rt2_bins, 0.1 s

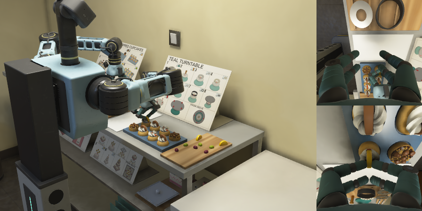R 469 124 45, 0 27 -96, -100 -1 0, 6, tips 19 -11 109, 19 11 109, -19 9 108, -19 -9 108. L 412 254 165, 0 0 -100, 100 0 0, 43, tips 19 30 131, 19 -30 131, -19 -30 131, -19 29 131. Base. Camera -552 -1180 774, 60 70 -37, 76 -65 -1

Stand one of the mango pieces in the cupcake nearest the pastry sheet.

0 128 128 128 128 128 128 245 128 128 128 128 129 128 128 128 128 128 128 128 128 128 128 128 128 128 156 128 128 128 128 128 128 128 128 128 128 128 128 128 128 128
